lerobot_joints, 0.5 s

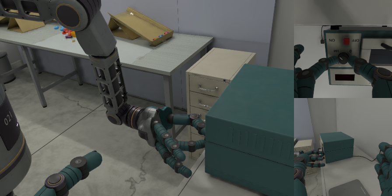R joints 74 41 1 120 82 80 -90, 506 -512 313, 91 41 -7, 41 -91 1, 202, tips 0 -119 232, 37 116 235, 0 116 235, -37 116 235. L joints -24 101 -33 92 -17 -99 -78, 771 -155 99, 72 -70 1, 70 72 0, 27, tips 0 29 231, 37 -124 232, 0 -26 234, -37 -142 224. Torso joints 243. Camera 539 -815 677, 9 85 -51, 98 -17 -11
{"right_j1.pos": 73.5, "right_j2.pos": 41.4, "right_j3.pos": 0.8, "right_j4.pos": 119.6, "right_j5.pos": 81.7, "right_j6.pos": 79.8, "right_j7.pos": -90.0, "right_grip.pos": 100, "right_thumb_x.pos": 0.0, "right_thumb_y.pos": -119.0, "right_thumb_z.pos": 232.1, "right_index_x.pos": 36.8, "right_index_y.pos": 116.3, "right_index_z.pos": 234.7, "right_middle_x.pos": 0.0, "right_middle_y.pos": 116.3, "right_middle_z.pos": 234.7, "right_ring_x.pos": -36.8, "right_ring_y.pos": 116.3, "right_ring_z.pos": 234.7, "left_j1.pos": -24.3, "left_j2.pos": 100.6, "left_j3.pos": -32.6, "left_j4.pos": 92.4, "left_j5.pos": -16.8, "left_j6.pos": -99.5, "left_j7.pos": -77.7, "left_grip.pos": 13, "left_thumb_x.pos": 0.0, "left_thumb_y.pos": 29.2, "left_thumb_z.pos": 231.2, "left_index_x.pos": 36.8, "left_index_y.pos": -124.3, "left_index_z.pos": 231.9, "left_middle_x.pos": 0.0, "left_middle_y.pos": -25.6, "left_middle_z.pos": 234.1, "left_ring_x.pos": -36.8, "left_ring_y.pos": -141.8, "left_ring_z.pos": 224.5, "t1.pos": 242.7}

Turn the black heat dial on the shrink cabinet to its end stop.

{"right_j1.pos": 73.6, "right_j2.pos": 41.2, "right_j3.pos": 0.7, "right_j4.pos": 119.7, "right_j5.pos": 81.7, "right_j6.pos": 79.9, "right_j7.pos": -90.0, "right_grip.pos": 100, "right_thumb_x.pos": 0.0, "right_thumb_y.pos": -119.0, "right_thumb_z.pos": 232.1, "right_index_x.pos": 36.8, "right_index_y.pos": 116.3, "right_index_z.pos": 234.7, "right_middle_x.pos": 0.0, "right_middle_y.pos": 116.3, "right_middle_z.pos": 234.7, "right_ring_x.pos": -36.8, "right_ring_y.pos": 116.3, "right_ring_z.pos": 234.7, "left_j1.pos": -27.3, "left_j2.pos": 96.1, "left_j3.pos": -35.2, "left_j4.pos": 104.2, "left_j5.pos": -18.6, "left_j6.pos": -99.4, "left_j7.pos": -76.9, "left_grip.pos": 30, "left_thumb_x.pos": 0.0, "left_thumb_y.pos": 49.3, "left_thumb_z.pos": 232.2, "left_index_x.pos": 36.9, "left_index_y.pos": -153.0, "left_index_z.pos": 216.2, "left_middle_x.pos": 0.0, "left_middle_y.pos": -46.0, "left_middle_z.pos": 234.8, "left_ring_x.pos": -36.9, "left_ring_y.pos": -156.5, "left_ring_z.pos": 213.0, "t1.pos": 241.7}
